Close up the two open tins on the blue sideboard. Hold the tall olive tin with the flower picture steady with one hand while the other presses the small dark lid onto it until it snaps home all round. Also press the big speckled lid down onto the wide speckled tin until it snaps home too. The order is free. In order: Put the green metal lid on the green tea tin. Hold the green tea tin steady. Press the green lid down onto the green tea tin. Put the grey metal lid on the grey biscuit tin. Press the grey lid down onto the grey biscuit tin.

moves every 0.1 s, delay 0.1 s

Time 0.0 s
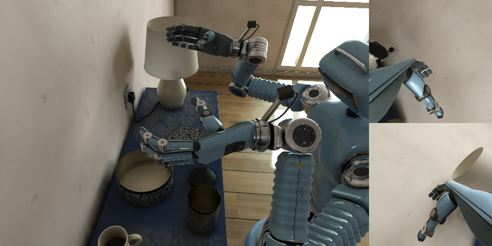C539 R496571449423494436436495577108t516523626i525655627m507655627r489656622l472656603e562637491 L490573349435489575576485564108t516477626i525345627m507345627r489344622l472344603e551633296

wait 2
R500501500e503500501 L500501500e503500499
Re506500501 Le506500499
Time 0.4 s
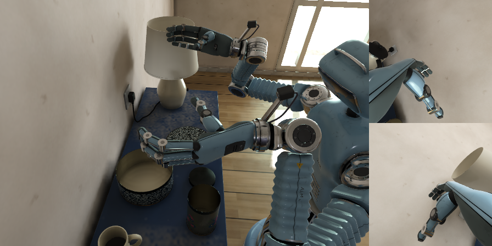C539 R496571449423494436436495577108t516523626i525655627m507655627r489656622l472656603e562637491 L490573349435489575576485564108t516477626i525345627m507345627r489344622l472344603e551633296

Re509499501 Le508499498
Re511499501 Le510498498
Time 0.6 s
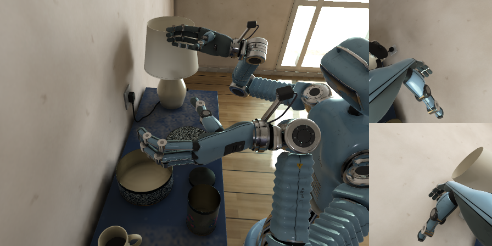C539 R496571449423494436436495577108t516523626i525655627m507655627r489656622l472656603e563637491 L490573349435489575576485563108t516477626i525345627m507345627r489344622l472344603e552633296

Re512498501 Le511498498
R500501500e514498501 L500501500e512497497
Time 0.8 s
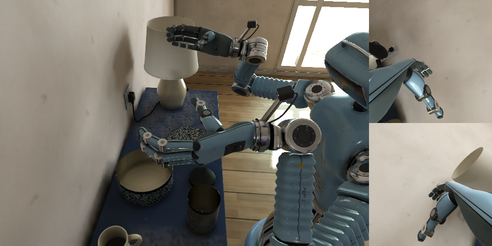C539 R496571449423493436436495577108t516523626i525655627m507655627r489656622l472656603e566636491 L490573349435489575576485563108t516477626i525345627m507345627r489344622l472344603e554632295

Re515497501 Le513497497
Re515496501 Le514496498
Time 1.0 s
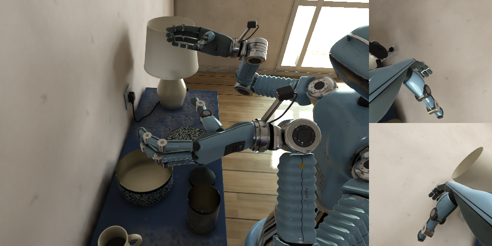C539 R496571449423493436436495577108t516523626i525655627m507655627r489656622l472656603e569636492 L490573349435489575576485563108t516477626i525345627m507345627r489344622l472344603e557631295

Re514496500 Le513496498
R501500500e513496500 Le512496499
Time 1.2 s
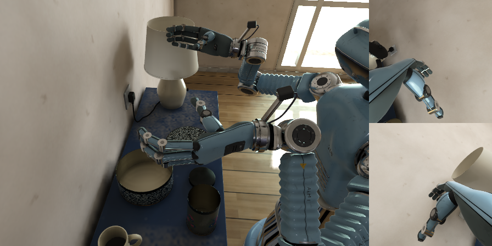C539 R496571449423493436436495577108t516523626i525655627m507655627r489656622l472656603e572635492 L490573349435489575576485564108t516477626i525345627m507345627r489344622l472344603e560631294

Re512496500 L500500500e511496499
Re510496500 L501499500e509496499
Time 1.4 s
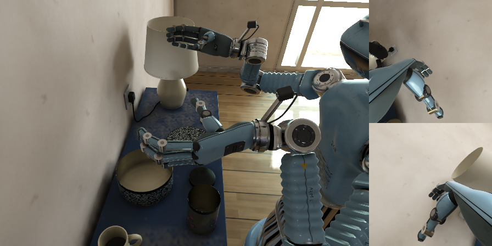C539 R496571449423493436436495577108t516523626i525655627m507655627r489656622l472656603e575634492 L490573349435489575576485564108t516477626i525345627m507345627r489344622l472344603e563630294

R500499500e507497500 L501499500e507497500
Re504497500 L500499500e504498500
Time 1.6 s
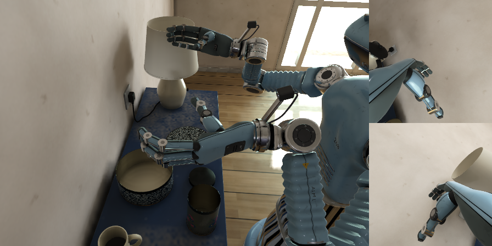C539 R496571449423494436436495577108t516523626i525655627m507655627r489656622l472656603e577633492 L491573349435489575576485564108t516477626i525345627m507345627r489344622l472344603e565629293

hold
hold
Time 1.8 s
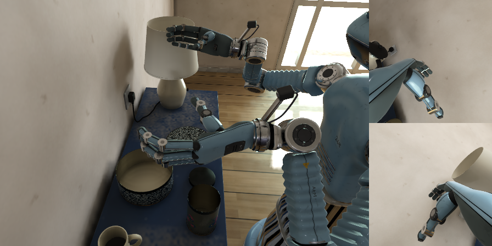C539 R496571449423494436436495577108t516523626i525655627m507655627r489656622l472656603e578633492 L490573349435489575576485563108t516477626i525345627m507345627r489344622l472344603e566628293

R501499500
hold
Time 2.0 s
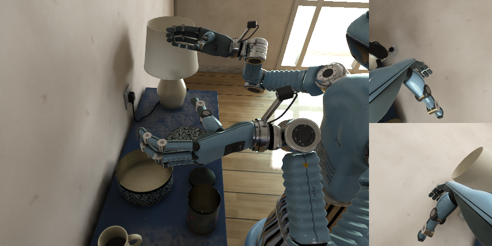C539 R496571449423494436436495577108t516523626i525655627m507655627r489656622l472656603e578633492 L490573349435489575576485563108t516477626i525345627m507345627r489344622l472344603e566629293

hold
hold
Ri499500500m499492501r500498501
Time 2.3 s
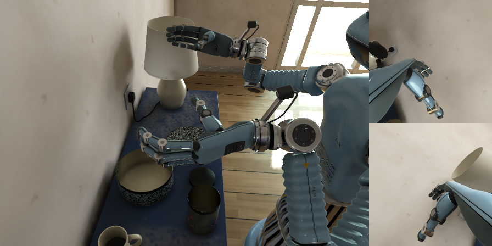C539 R496571449423494436436495577108t516523626i525655627m507655627r489656622l472656603e578633492 L490573349435489575576485564108t516477626i525345627m507345627r489344622l472344603e566628294

Ri496500500m498465500r499479504l501490507
Ri493500500m499430479r500433491l504453517
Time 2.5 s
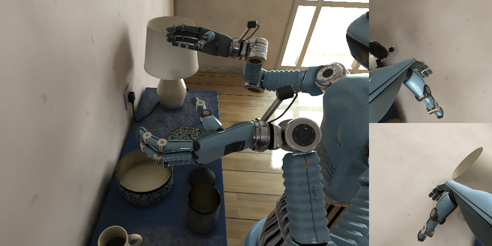C539 R496571449423494436436495577108t516523626i524655627m506649628r489654623l472655603e578633492 L490573349435489575576485564108t516477626i525345627m507345627r489344622l472344603e566628293

Ri493500500m501431461r501420466l508418496
Ri497500500m501456459r501440449l507423460
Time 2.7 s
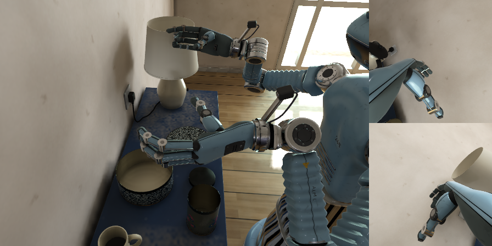C539 R496571449423494436436495577087t516523626i519655627m506597616r488605621l474622619e578633492 L490573349435489575576485564108t516477626i525345627m507345627r489344622l472344603e566628293

Ri498500500r501475465l504458445
Rm501495490l501489468
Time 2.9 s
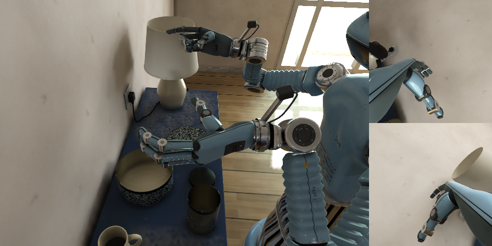C539 R496571449423494436436495577075t516522627i517655627m506572588r489567582l480564587e578633492 L490573349435489575576485564108t516477626i525345627m507345627r489344622l472344603e566628293

Rt500500499r501499497
Rt500499499r501499497l502500497
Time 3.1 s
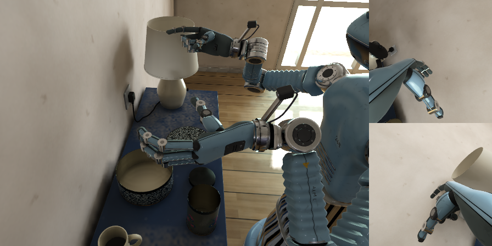C539 R496571449423494436436495577073t516523627i516656627m507569583r489564577l479560567e578633492 L490573349435489575576485564108t516477626i525345627m507345627r489344622l472344603e566628293

Rt500499500
R501500500t500498499r500499497l501500497 L501501500
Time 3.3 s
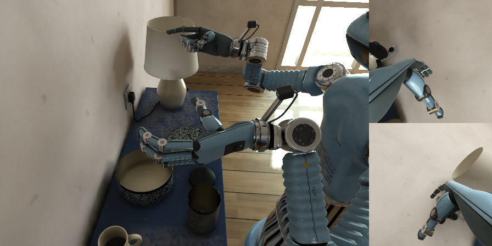C539 R496571449423494436436495577071t516525627i516655627m507569582r490564575l480560566e578633492 L490573349435489575576485564108t516477626i525345627m507345627r489344622l472344603e566628293

R502505498503499500500r500499497l500500498 L504508499499501500500
R504512494507497500500l500500498 L507518497499502500500
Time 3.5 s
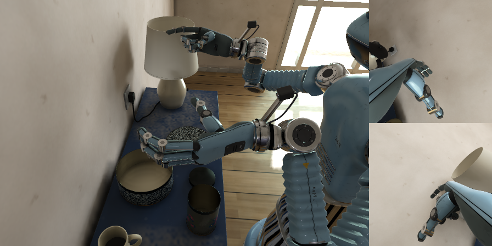C539 R497571449424494436436495577072t516524626i516655627m507569582r490563574l480560564e578633492 L491574349435490575576485563108t516477626i525345627m507345627r489344622l472344603e566629293

R506519490511496500500t500498500 L510530494498503500500
R508526488514494500500r500500499 L513540492496505501500e543528483
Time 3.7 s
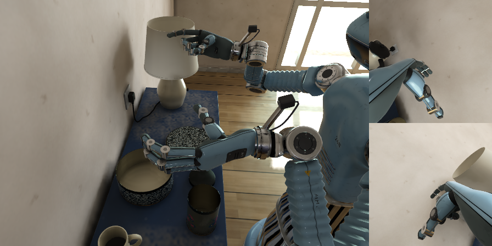C539 R498575447425498434434490575070t516525627i516655627m507569582r491563572l479560563e581634493 L492579348436490577577486562108t516477626i525345627m507345627r489344622l472344603e569632292

R510530485516493499500 L516547492496506501500e553530482
R511532484517493499500 L517549492496506500500e557529486
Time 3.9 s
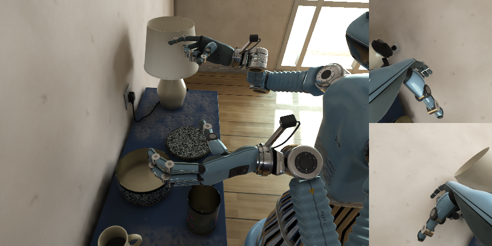C539 R499582444428507431431482570073t516523627i516655627m507569582r491563572l479560563e586636495 L495588346440493579580488559108t516477626i525345627m507345627r489344622l472344603e578638288

R510533484518493500500 L517550491496505500500e559526491
R509533484518493500500 L516551491496505500500e560521493
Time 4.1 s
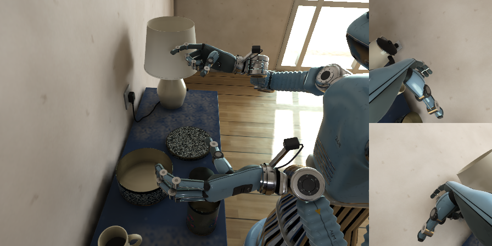C539 R502589440432516429427474563073t516523627i516655627m507569582r491563572l479560563e591637498 L499599345443495582582490556108t516477626i525345627m507345627r489344622l472344603e590644285

R510533484518493499500 L516551491496506500500e559516496
R510533484518492499500 L516552491496506500500e556511499
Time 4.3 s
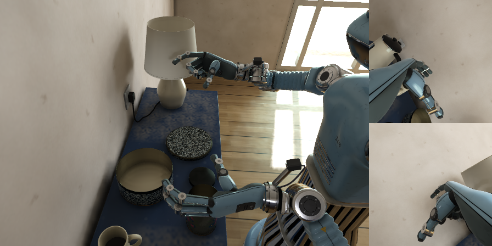C539 R504597436436527428424466555073t516523627i516655627m507569582r491563572l479560563e597638501 L503611343447497585585492553108t516477626i525345627m507345627r489344622l472344603e603649283

R510533484517492499500 L517551491496505500500e552506501
R510532483517493499500 L517551492496505500500e547503502
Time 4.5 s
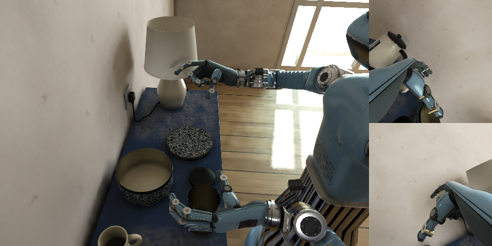C539 R506605433440537429421459545073t516523627i516655627m507569582r491563572l479560563e601637503 L507622341451500587587494549108t516477626i525345627m507345627r489344622l472344603e616652283

R509532483518493499500 L516551492496506500500
R509533483518493499500 L516551491496506500500
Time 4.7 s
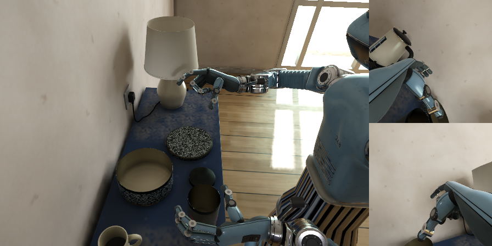C539 R508612429444547431418455536073t516523627i516655627m507569582r491563572l479560563e604637505 L511634339454503589589496546108t516477626i525345627m507345627r489344622l472344603e627653283

R510533483517493499500e504492505 L516549491496505500500
R510533483518493499500 L515548492496505500500
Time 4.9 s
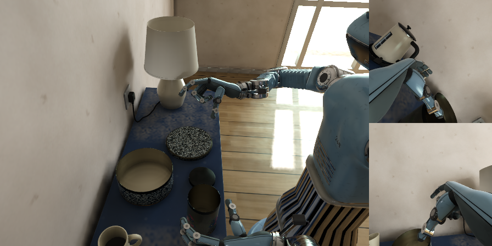C539 R510620425448556436416451525073t516523627i516655627m507569582r491563572l479560563e606636506 L514645337458505591591498542108t516477626i525345627m507345627r489344622l472344603e635652284

R509533482518492499500 L513542493496505500500
R509533482518492499500 L511534494497504500500
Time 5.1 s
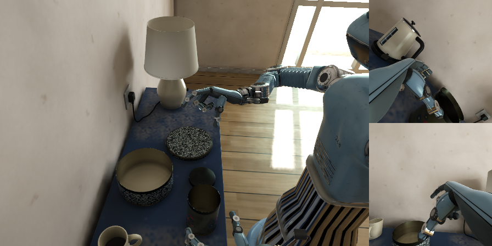C539 R513628422452565441415449514073t516523627i516655627m507569582r491563572l479560563e606635507 L517655335462508592592499539108t516477626i525345627m507345627r489344622l472344603e640652285

R510532482518493499500 L508524496498503500500
R510533482517493499500 L505516498
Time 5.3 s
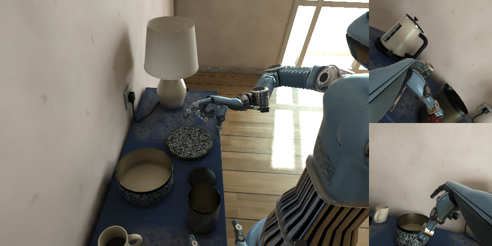C539 R515636418455573448414449502073t516523627i516655627m507569582r491563572l479560563e605634507 L520662334464509593593500536108t516477626i525345627m507345627r489344622l472344603e642652285

R510533482517493499500e490498497 L502508499499501499500
R510533482518492499500e487498496
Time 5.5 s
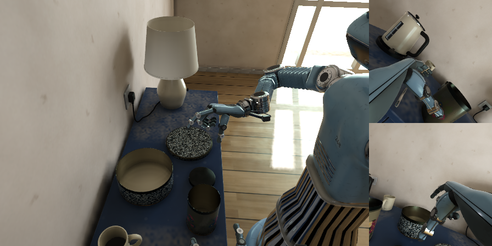C539 R517644414458579456414450491073t516523627i516655627m507569582r491563572l479560563e604635506 L521665334465510593594500535108t516477626i525345627m507345627r489344622l472344603e643652286

R510533482518492499500e486501494 L500500500
R510533482516493499500e486504492
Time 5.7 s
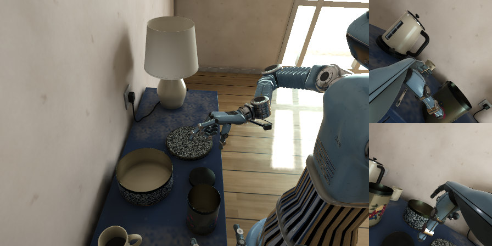C539 R519651411461585465415452479073t516523627i516655627m507569582r491563572l479560563e601635505 L521665334466510593594500535108t516477626i525345627m507345627r489344622l472344603e643652285

R509528484514494499500
R507523487512495499500
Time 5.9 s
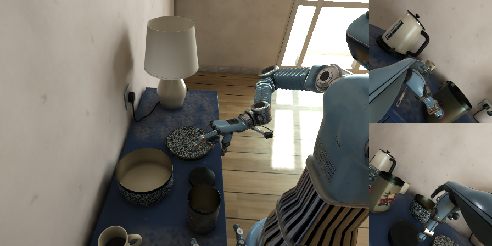C539 R521658407463589473416456469073t516523627i516655627m507569582r491563572l479560563e598636503 L521665334466511593594500535108t516477626i525345627m507345627r489344622l472344603e643652285

R505516491509496500500
R504510494506498500500
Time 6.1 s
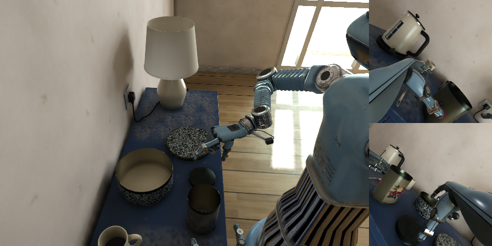C539 R523663405464591480417459463073t516523627i516655627m507569582r491563572l479560563e596637501 L521665334466511593594500535108t516477626i525345627m507345627r489344622l472344603e643652285

R502505497503499499500
hold
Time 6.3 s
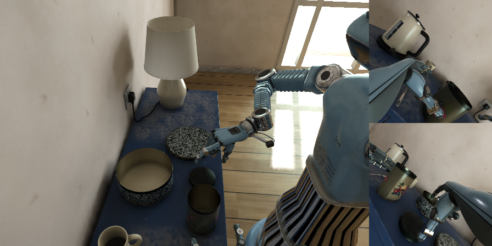C539 R523665404464592483417461460073t516523627i516655627m507569582r491563572l479560563e595638500 L521665334466511593594500535108t516477626i525345627m507345627r489344622l472344603e643652285

hold
hold
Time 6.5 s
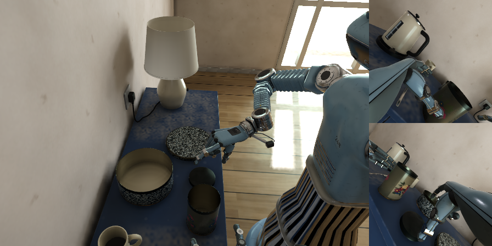C539 R523665404465592483417461460073t516523627i516655627m507569582r491563572l479560563e594638500 L521665334466511593594500535108t516477626i525345627m507345627r489344622l472344603e643652285

R497502499501500497500 L499501506
R494506498503500494500 L496502514
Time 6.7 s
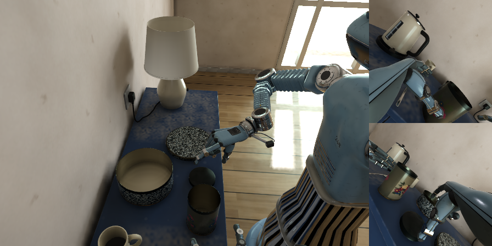C539 R523665404466592483417462460073t516523627i516655627m507569582r491563572l479560563e594638500 L521665334466511593594500535108t516477626i525345627m507345627r489344622l472344603e643652285

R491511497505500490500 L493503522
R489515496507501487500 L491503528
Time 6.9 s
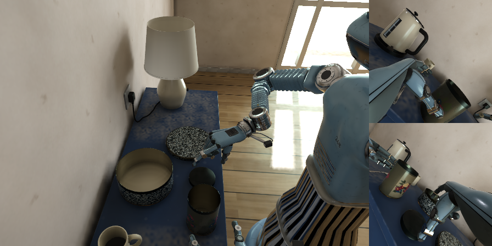C539 R522667403471595486415468459073t516523627i516655627m507569582r491563572l479560563e591636499 L520666338466511593594500535108t516477626i525345627m507345627r489344622l472344603e642654286

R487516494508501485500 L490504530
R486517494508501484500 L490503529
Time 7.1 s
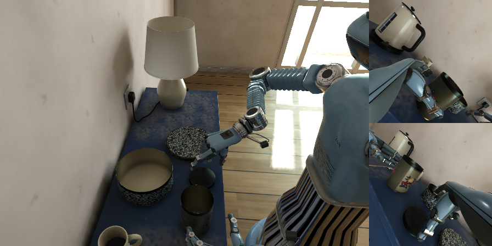C539 R520671403481598491411479458073t516523627i516655627m507569582r491563572l479560563e586634497 L518667345465510593594500535108t516477626i525345627m507345627r489344622l472344603e639658290

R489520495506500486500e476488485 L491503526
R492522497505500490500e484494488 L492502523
